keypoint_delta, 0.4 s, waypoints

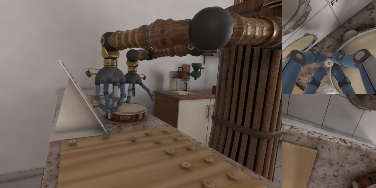R -55 211 1061, 0 100 -4, -6 -4 -100, 195, tips 0 -137 159, 138 0 162, 0 138 162, -138 0 162. L -132 180 730, 0 100 0, -50 0 86, 26, tips 0 23 179, 23 0 179, 0 -23 179, -24 0 179. Base. Camera 1121, 1 16 99, 100 -3 0

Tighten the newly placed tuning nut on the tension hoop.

R500503496501492510499509510t500499500i500500500m499497502r499500500 L498503501510500492490500508t500493500i493500499m500506500r506500500 B500500500
